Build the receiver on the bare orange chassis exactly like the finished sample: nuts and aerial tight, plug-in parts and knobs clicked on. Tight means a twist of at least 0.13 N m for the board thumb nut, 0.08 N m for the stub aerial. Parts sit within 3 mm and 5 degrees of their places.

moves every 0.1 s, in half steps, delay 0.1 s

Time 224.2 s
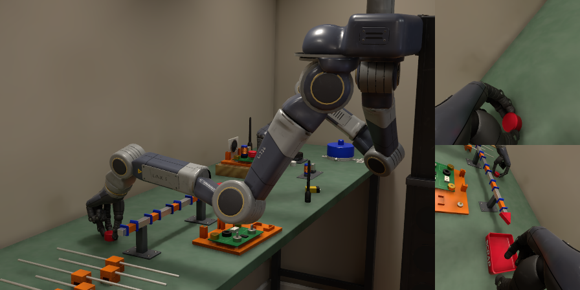C511 R541594698500600500404500472017t515525624i515570626m506543574r490540566l479539559e623587685 L433623620500600500567500425025t514474624i524435625m506434625r490460559l479460554e512586558

L500468500t502485496l500499498
L502474498
L502486498r499499499l500499498
hold
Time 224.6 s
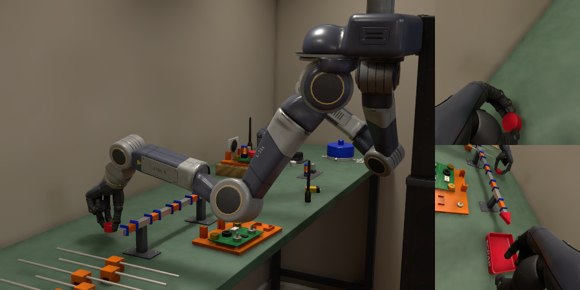C511 R541594698500600500404500472017t515525624i515570626m506543574r490540566l479539559e623587685 L433618620500600500567500425025t514474624i524435625m506434625r490459557l478459552e511585558

hold
Li498508498r500498499
L502482500
L502454498
L509426496
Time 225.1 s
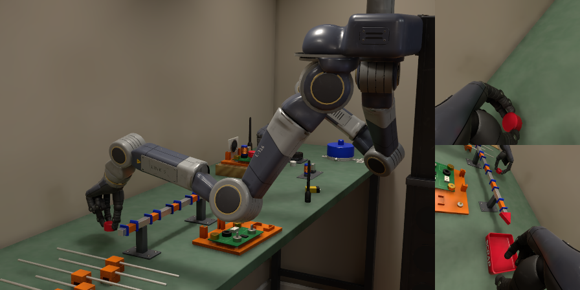C511 R541594698500600500404500472017t515525624i515570626m506543574r490540566l479539559e623587685 L433615621500600500567500425025t515474624i524435626m506434625r490457556l478458551e510584558

L523410495
R502498498 L543414490500502500500t503485496
L567436487500508500500t503483495i499510497m500508497
L575464486500518498500t503481495i499511497m500509497
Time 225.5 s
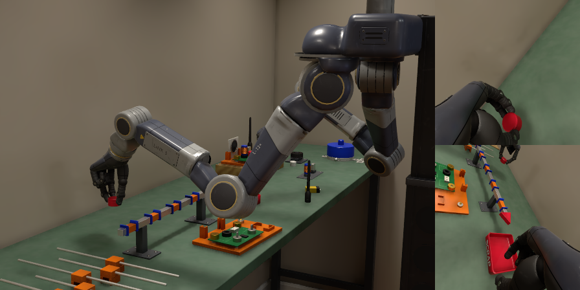C511 R541594698500600500404500472017t515525624i515570626m506543574r490540566l479539559e623587685 L439598619499600500566501425025t515474624i524434626m506434625r490457556l478458551e510584557

L569484487500530498500t502480494m500509496
L565496488502536498500
L563500488502538498500e518512480
L561500487500538500500
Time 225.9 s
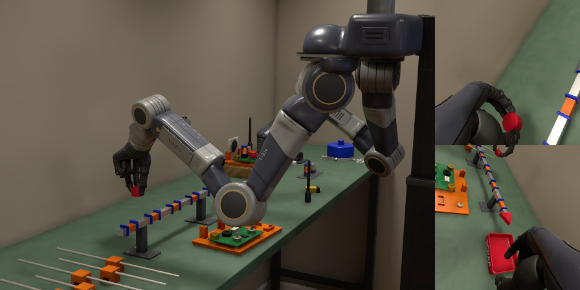C511 R541594698500600500404500472017t515525624i515570626m506543574r490540566l479539559e623587685 L454594616500600501547501412024t515474624i524435626m507434625r490457556l478458551e515587554

L561500487500538500500
L563500488500538498500
L563500488500538498500
L561500489502538498500
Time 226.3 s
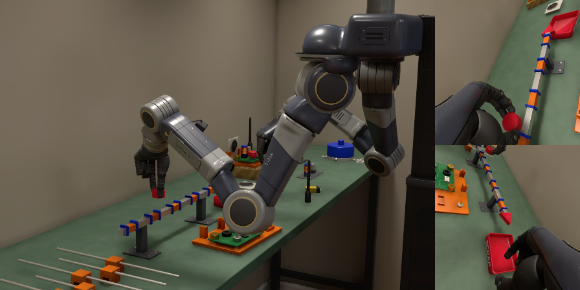C511 R541594698500600500404500472017t515525624i515570626m506543574r490540566l479539559e623587685 L468594614500600501520501402024t515474624i524435626m507434625r490457556l478458551e519590551

L561500489502538498500
L561498489500536500500
L561498489500536500500
L561500489500538498500
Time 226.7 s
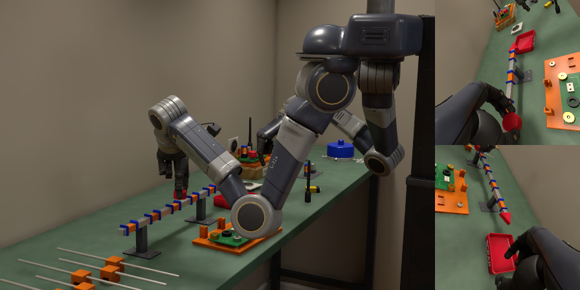C511 R541594698500600500404500472017t515525624i515570626m506543574r490540566l479539559e623587685 L481594611500600501492501400024t515474624i524435626m507434625r490457556l478458551e523592550

L561500489502538498500
L561500487502536498500t501482495m499508497e506502482
L561500487500536500500t502480494i498511496m499509497e499496469
L564504486500534500500e506498470
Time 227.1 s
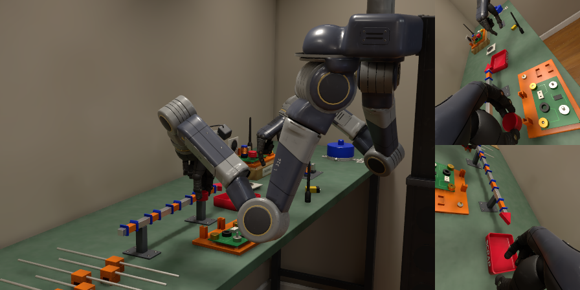C511 R541594698500600500404500472017t515525624i515570626m506543574r490540566l479539559e623587685 L494594609501600501464502407024t515474624i524435626m506434625r490457556l478458551e525592547

L573510486500530498500e523504472
L573530486500520498500i498511497e548514475
L565560488e582522482
L545570492e588522491
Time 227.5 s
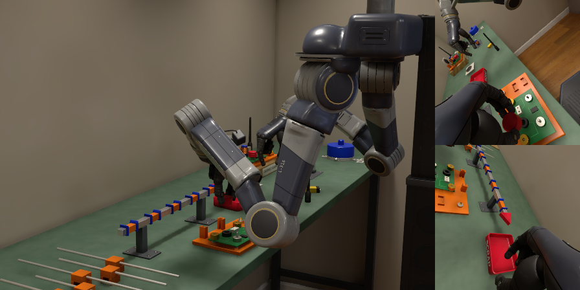C511 R541594698500600500404500472017t515525624i515570626m506543574r490540566l479539559e623587685 L509600606502600501447502415024t515474624i524435625m506434625r490457556l478458551e536595542

L522562497e560512495
L506544499e529504494
L500520498500500500500e509500494
Lt502483496i498510497m500507497
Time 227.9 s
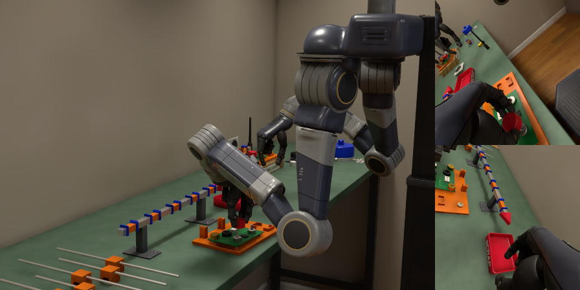C511 R541594698500600500404500472017t515525624i515570626m506543574r490540566l479539559e623587685 L514612606502600501447502415024t515474624i524435625m506434625r490457556l478458551e545597541

Lt501487497i498509498m500506498
hold
L499500496500502500500t501486497
L497504495500504500500e487496488
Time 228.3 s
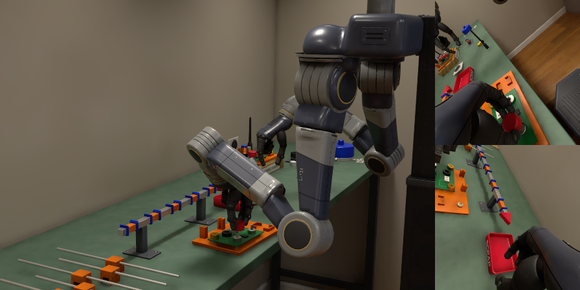C511 R541594698500600500404500472017t515525624i515570626m506543574r490540566l479539559e623587685 L514612605502600501447502415025t515474624i523435626m506434625r490457556l478458551e545597540

L497504495e487494487
L499502496500502500500
hold
hold
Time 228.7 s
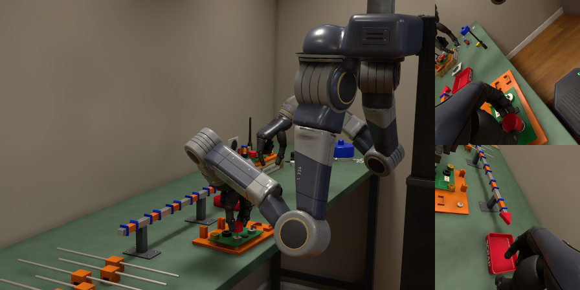C511 R540594698500600500404500472017t515525624i515570626m506543574r490540566l479539559e623587685 L513613605502600501445502417025t515475625i523435626m506434625r490457556l478458551e543596539

hold
L502500500498500498500
L502500500497500497500
L502502500499500496500
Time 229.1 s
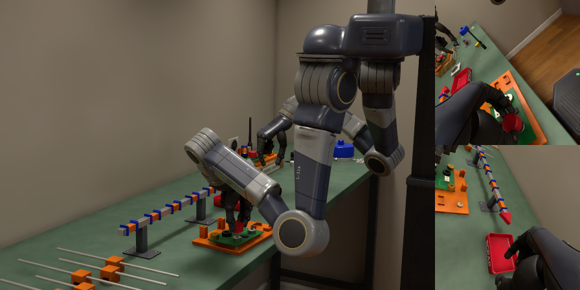C511 R541594698500600500404500472017t515525624i515570626m506543574r490540566l479539559e623587685 L513613605503600500445502417025t515475625i523435626m506434625r490457556l478458551e542596538

L503504497e494496491
L502508498e495496487
L502510498e498498490
L502512500t502484496e501498496
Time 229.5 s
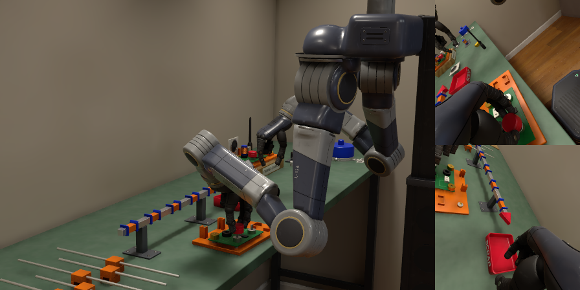C511 R541594698500600500404500472017t515525624i515570626m506543574r490540566l479539559e623587685 L513614605504600500445502417025t515475625i523435626m506435625r490457556l478458551e541595536

L502498500t502482495i499509497m500506498e498500502
Lt502485496i499508497m500505498
L502494500
hold
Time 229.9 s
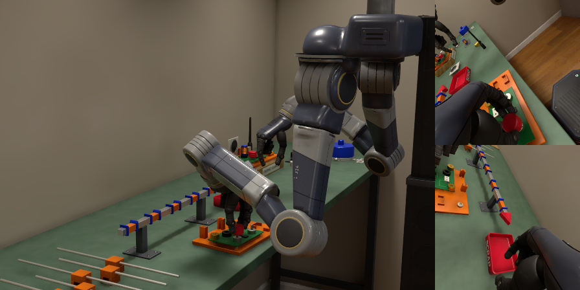C511 R540594698500600500404500472017t515525624i515570626m506543574r490540566l479539559e623587685 L513614605504600500445502417025t515475625i524435625m506435625r490457556l478458551e541595536

hold
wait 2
L502496500
L502494500e487494488
L502494500501500504500e490492484
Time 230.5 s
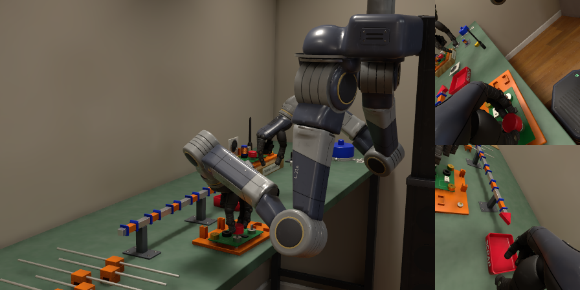C511 R541594698500600500404500472017t515525624i515570626m506543574r490540566l479539559e623587685 L513613605504600500445502417025t515475624i524435625m506435625r490457556l478458551e540595535

L502498500503500505500e499494486
hold
L502502498
L502508498
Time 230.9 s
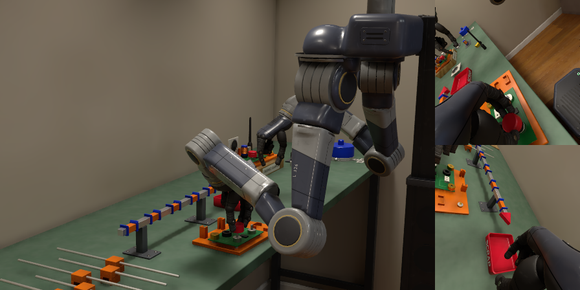C511 R541594698500600500404500472017t515525624i515570626m506543574r490540566l479539559e623587685 L513613605502600501444502417025t515475624i524435625m506434625r490457556l478458551e540594534

L502510498
L502512498t502484496
L502498498t502481495i499510497m500507498
L500496498
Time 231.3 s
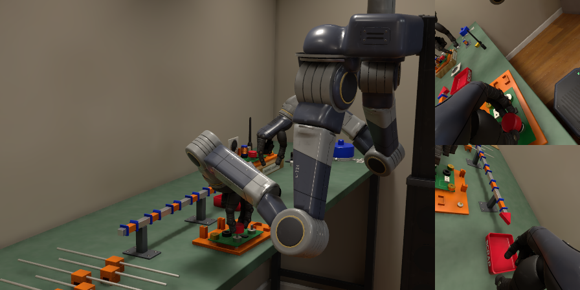C511 R541594698500600500404500472017t515525624i515570626m506543574r490540566l479539559e623587685 L513614605502600501445502417024t515474624i524435625m506435625r490457556l478458551e541594534

hold
hold
hold
hold
Lt502485496i498509498m500506498
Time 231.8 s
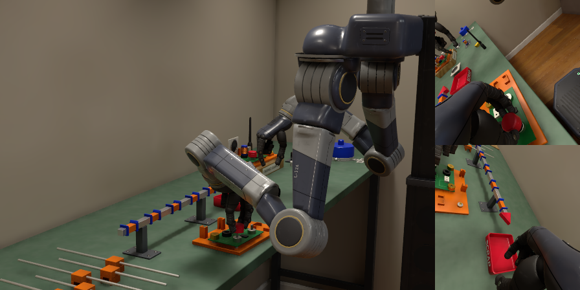C511 R541594698500600500404500472017t515525624i515570626m506543574r490540566l479539559e623587685 L513614605502600501445502417024t514474624i524435625m506434625r490457556l478458551e541594534

L502502498t503484496
L502504498
L502506500
L502506500
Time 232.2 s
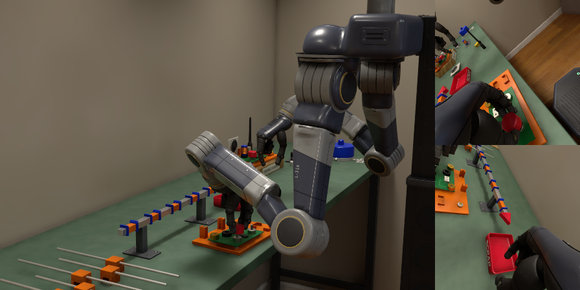C511 R541594698500600500404500472017t515525624i515570626m506543574r490540566l479539559e623587685 L513615605502600501445502417024t515474624i524435625m506435625r490457556l478458551e542594534

L502506500
L502506500
L502504500
L502504500
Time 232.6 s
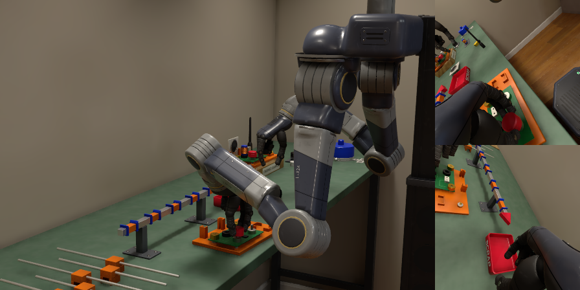C511 R541594698500600500404500472017t515525624i515570626m506543574r490540566l479539559e623587685 L513616605502600501445502417024t516474624i524435625m506435625r490457556l478458551e542595534

L502506500t501483496i498510497m500507498
L502506500
L502506500t501480494i498510496m499507497
Lt502477493i498511496m499507497
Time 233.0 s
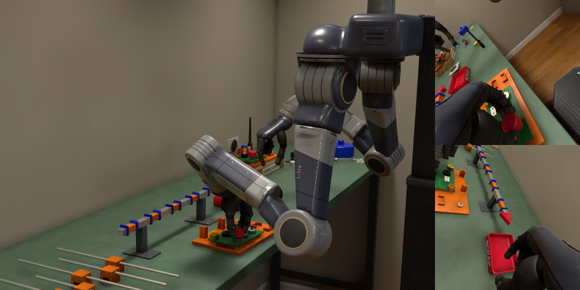C511 R541594698500600500404500472017t515525624i515570626m506543574r490540566l479539559e623587685 L513617605502600501445502417024t515475624i523436625m506436625r490457556l478458551e543595534

Lt502475492m499507497
L500500500m500507498
Lt502476493i499511497
hold
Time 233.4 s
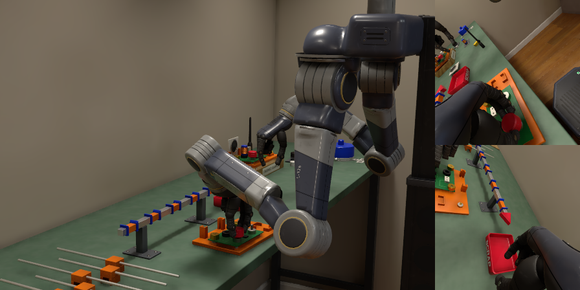C511 R541594698500600500404500472017t515525624i515570626m506543574r490540566l479539559e623587685 L513616605502600501444502417024t515474624i523436625m506436624r490457556l478458551e543595534

L502498502
L504500499
L504502499
L500504502
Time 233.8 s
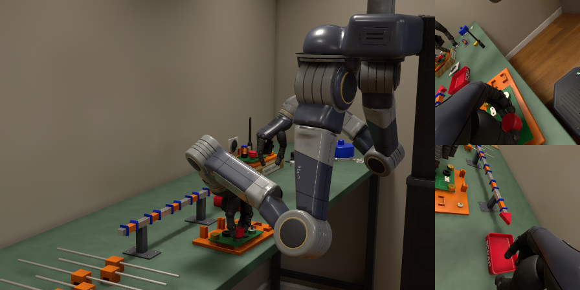C511 R540594698500600500404500472017t515525624i515570626m506543574r490540566l479539559e623587685 L513616605502600501445502417024t515474624i524436625m506436625r490457556l478458551e543595534

L500504500
L500506498
hold
L499506496
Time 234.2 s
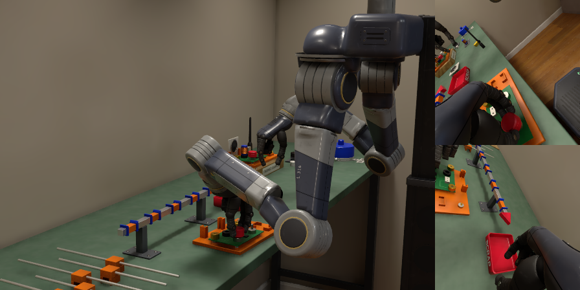C511 R541594698500600500404500472017t515525624i515570626m506543574r490540566l479539559e623587685 L513617606502600501444502417023t515474624i524436625m506436625r490457556l478458551e543595535

hold
L500508498
hold
L500506498500500498500
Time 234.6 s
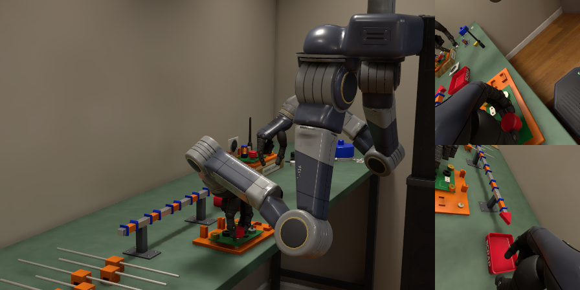C511 R541594698500600500404500472017t515525624i515570626m506543574r490540566l479539559e623587685 L513617606502600502444503417023t514474624i524436625m506436625r490457556l478458551e543595535

hold
L499506496
hold
L500504498
hold
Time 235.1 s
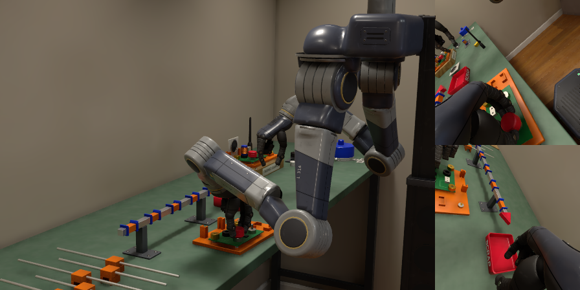C511 R541594698500600500404500472017t515525624i515570626m506543574r490540566l479539559e623587685 L513617605503600502444503417023t514474624i524436625m506436625r490457556l478458551e543595534

hold
L499504496
L500502498
L500502500
L502500498
hold
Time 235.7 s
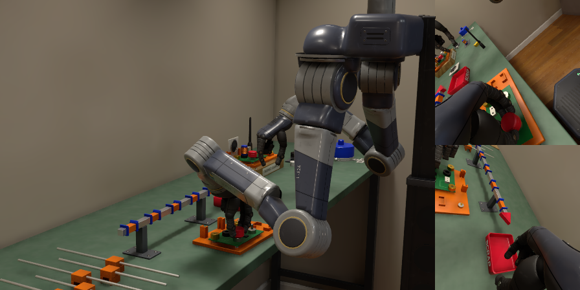C511 R541594698500600500404500472017t515525624i515570626m506543574r490540566l479539559e623587685 L513617606503600502444503417023t514474624i524436625m506435625r490457556l478458551e543595534

L502500498
L501498496
hold
L501500496
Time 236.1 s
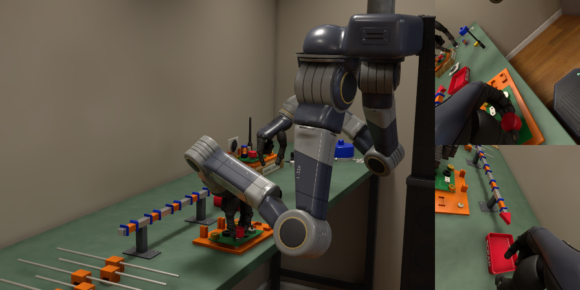C511 R541594698500600500404500472017t515525624i515570626m506543574r490540566l479539559e623587685 L513617605503600501445503417023t514473624i524435625m506435625r490457556l478458551e543595534

L502504498t504478493i498513496m500509496
L502506498
L502506498
hold
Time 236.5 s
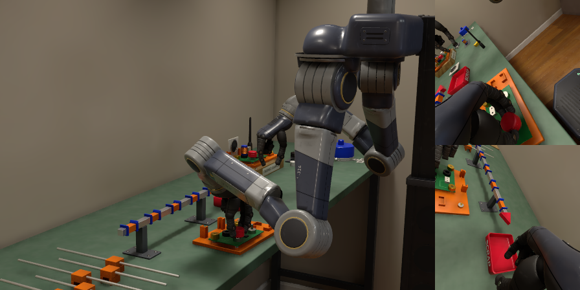C511 R541594698500600500404500472017t515525624i515570626m506543574r490540566l479539559e623587685 L513617605503600502445503417023t514473624i524436625m506435625r490457556l478458551e543595535

L499504496
L498502498
L496502499
hold
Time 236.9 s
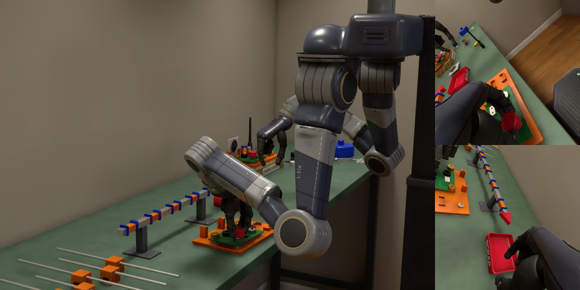C511 R541594698500600500404500472017t515525624i515570626m506543574r490540566l479539559e623587685 L513617605503600501444503417023t515473624i524435625m506435625r490457556l478458551e542595534

L498500500
L498500502500498500500
L498504500
hold
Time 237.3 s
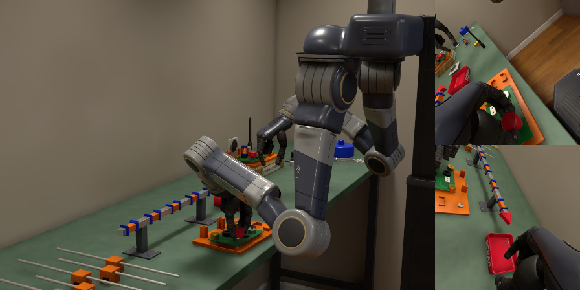C511 R541594698500600500404500472017t515525624i515570626m506543574r490540566l479539559e623587685 L513617606504600501445503417023t516473624i524435625m506435624r490457556l478458551e542595534

L500504500
L498506500
L498502502
L502500502
L502502500
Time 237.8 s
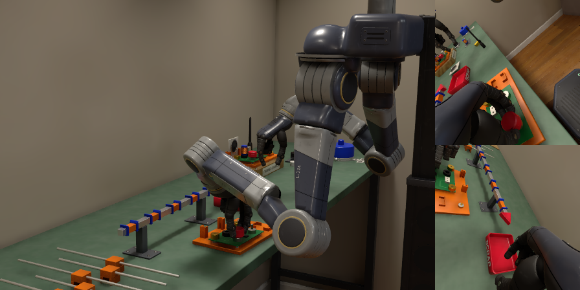C511 R541594698500600500404500472017t515525624i515570626m506543574r490540566l479539559e623587685 L513617606504600501445503417023t516474624i524435625m506436624r490457556l478458551e542595535

L502504500
L502506500
hold
L502506500
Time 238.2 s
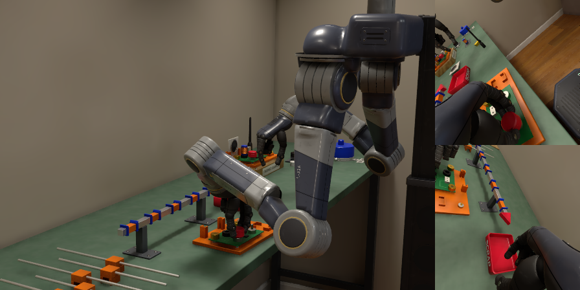C511 R541594698500600500404500472017t515525624i515570626m506543574r490540566l479539559e623587685 L513617606503600502445503416023t516474624i524436625m506436624r490457556l478458551e543595535

L504504501t501478493m500507498
L502502500
hold
L502504500
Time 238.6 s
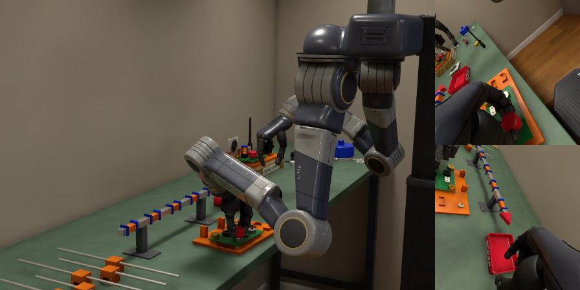C511 R541594698500600500404500472017t515525624i515570626m506543574r490540566l479539559e623587685 L513617606503600501445503416023t515474624i524436625m507436625r490457556l478458551e543595535

L502506500
hold
hold
L504502499
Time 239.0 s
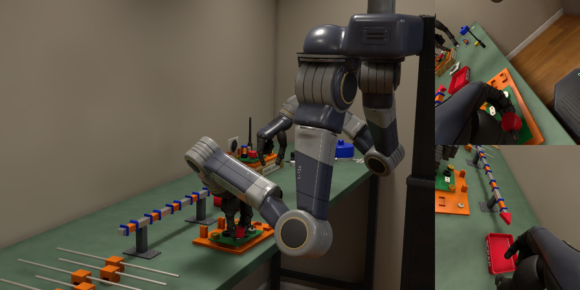C511 R541594698500600500404500472017t515525624i515570626m506543574r490540566l479539559e623587685 L513617606503600502445503416023t514474624i524436625m507436625r490457556l478458551e543595535

hold
L502504500
L502506498t504477493
hold
hold
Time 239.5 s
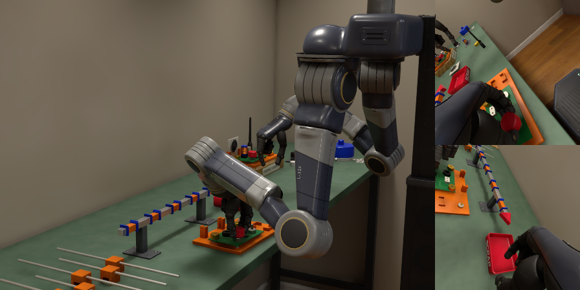C511 R541594698500600500404500472017t515525624i515570626m506543574r490540566l479539559e623587685 L513617605503600502445503416023t514474624i524436625m507435625r490457556l478458551e544595535

L504504499
L503502495
L501502496
L501504496
L502506498
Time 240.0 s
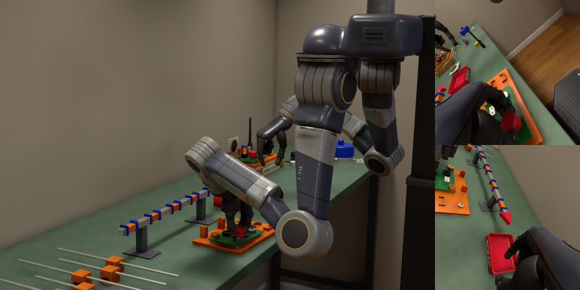C511 R541594698500600500404500472017t515525624i515570626m506543574r490540566l479539559e623587685 L514617605503600502445503417023t514473624i524436625m507435625r490457556l478458551e544595535

L500506498
L502506498t505478493m499508497
L501504496
hold
L499504496
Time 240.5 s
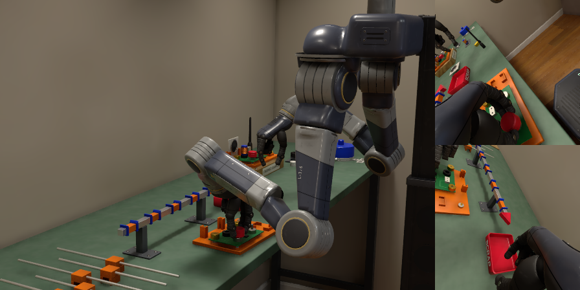C511 R541594698500600500404500472017t515525624i515570626m506543574r490540566l479539559e623587685 L514617605503600502445503417023t514473624i524436625m506435625r490457556l478458551e544595535

hold
L500504498
L500506498
hold
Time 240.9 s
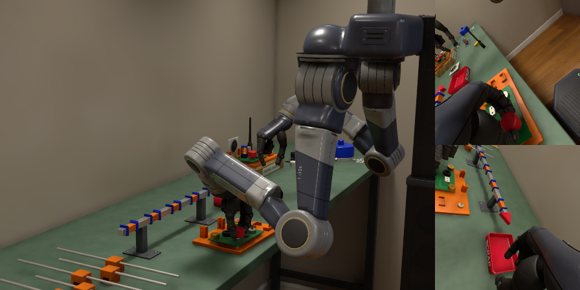C511 R541594698500600500404500472017t515525624i515570626m506543574r490540566l479539559e623587685 L513617605503600502445503417023t515473624i524436625m506435625r490457556l478458551e544595535

L499504494
L499502496
L500504498
hold
L500506498
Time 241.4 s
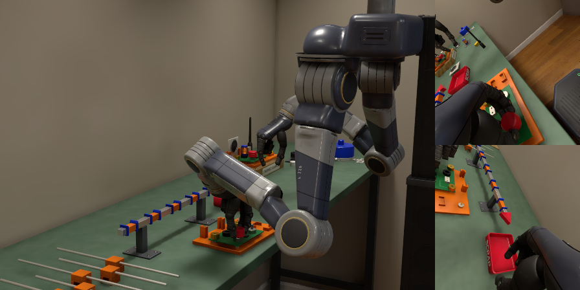C511 R541594698500600500404500472017t515525624i515570626m506543574r490540566l479539559e623587685 L513617605504600502445503417023t515473624i524435625m506435625r490457556l478458551e544595535

hold
L499504496
L497502497
L495502497t504479494i498514495
hold
L495500497
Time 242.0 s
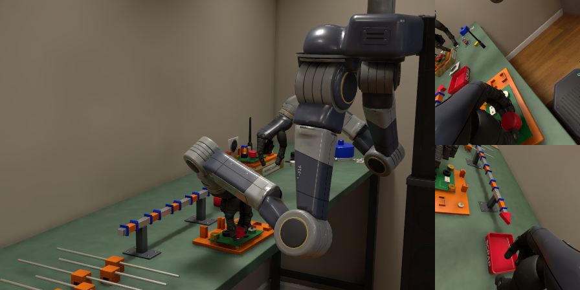C511 R541594698500600500404500472017t515525624i515570626m506543574r490540566l479539559e623587685 L513617605504600502445503417023t516473624i524435625m506435625r490457556l478458551e543595535

hold
L498504498
L500504498t502481495i497514496m500507498
L500506498t502480494m500507497
